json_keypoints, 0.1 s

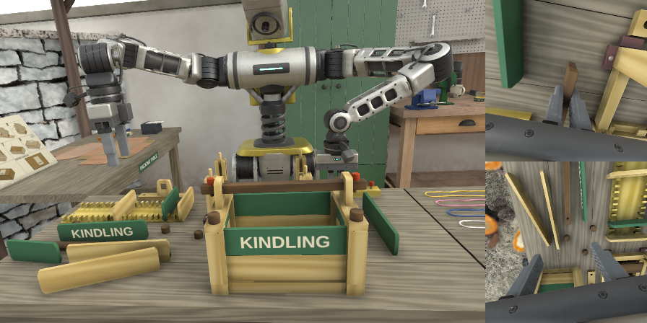R 522 -349 255, 0 4 -100, -99 -15 0, 73. L 311 173 61, 0 0 -100, -7 -100 0, 11. Base. Camera 1173 2 433, -95 -10 -30, -9 99 -7
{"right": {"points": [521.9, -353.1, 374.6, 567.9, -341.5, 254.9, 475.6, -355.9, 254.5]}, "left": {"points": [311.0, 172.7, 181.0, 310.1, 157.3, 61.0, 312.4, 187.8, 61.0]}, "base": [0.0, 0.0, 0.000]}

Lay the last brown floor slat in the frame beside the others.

{"right": {"points": [497.2, -332.8, 369.4, 542.5, -300.1, 253.1, 453.4, -332.1, 248.0]}, "left": {"points": [312.9, 169.4, 233.0, 312.0, 157.8, 113.1, 313.5, 177.8, 112.8]}, "base": [-0.2, 0.0, 0.000]}
